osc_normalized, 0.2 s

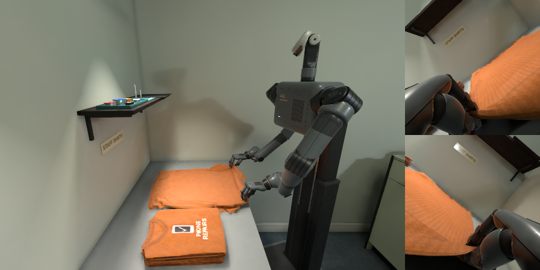R 230 -445 45, 49 -12 -86, 84 -22 50, 0, tips 16 41 124, 24 53 125, 6 51 127, -13 48 121. L 319 -72 40, 47 -12 -88, -85 22 -48, 0, tips 16 -38 124, 24 -52 125, 6 -53 126, -13 -47 121. Base. Camera 808 785 722, -26 -92 -29, -96 27 -2

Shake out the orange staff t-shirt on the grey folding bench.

[-0.023, 0.006, -0.044, 0.008, 0.024, 0.000, 1.00, 0.000, 0.000, 0.000, 0.000, 0.000, 0.000, 0.000, 0.000, 0.000, 0.000, 0.000, 0.000, -0.020, 0.008, -0.044, 0.001, 0.018, 0.000, 1.00, 0.000, 0.000, 0.000, 0.000, 0.000, 0.000, 0.000, 0.000, 0.000, 0.000, 0.000, 0.000, 0.000, 0.000, 0.000]
